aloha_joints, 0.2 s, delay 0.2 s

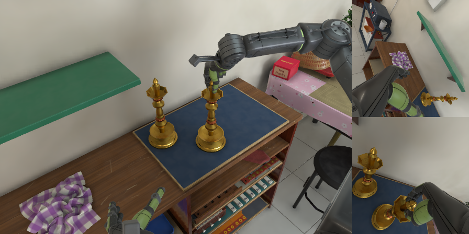R joints 119 31 -105 89 77 -91 90, 565 -178 286, 0 0 -100, 82 -57 0, 17, tips 14 31 123, 24 63 125, 7 64 125, -10 43 56, -22 42 51. L joints -11 67 46 140 -107 70 -55, 407 302 332, 61 -76 -24, -64 -65 41, 96, tips 15 12 123, 21 -106 124, 4 -106 125, -13 -107 122, -28 -104 102. Torso joints 378. Base. Camera 110 454 841, 54 -52 -66, -73 -68 -6
[-0.191, 1.163, 0.794, 2.443, -1.859, 1.218, -0.963, 1.00, 0.015, 0.012, 0.123, 0.021, -0.106, 0.124, 0.004, -0.106, 0.125, -0.013, -0.107, 0.122, -0.028, -0.104, 0.102, 2.071, 0.533, -1.824, 1.560, 1.352, -1.595, 1.566, 0.18, 0.014, 0.031, 0.123, 0.024, 0.063, 0.125, 0.007, 0.064, 0.125, -0.010, 0.043, 0.056, -0.022, 0.042, 0.051, 0.378, 0.000, 0.000, 0.000]

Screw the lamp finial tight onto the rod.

[-0.190, 1.166, 0.792, 2.444, -1.859, 1.217, -0.959, 1.00, 0.015, 0.012, 0.123, 0.021, -0.106, 0.124, 0.004, -0.106, 0.125, -0.013, -0.107, 0.122, -0.028, -0.104, 0.102, 2.082, 0.219, -2.015, 1.118, 1.626, -1.906, 2.129, 0.02, 0.020, 0.057, 0.113, 0.022, 0.052, 0.121, 0.006, 0.052, 0.120, -0.010, 0.044, 0.056, -0.022, 0.042, 0.051, 0.378, 0.000, 0.000, 0.000]
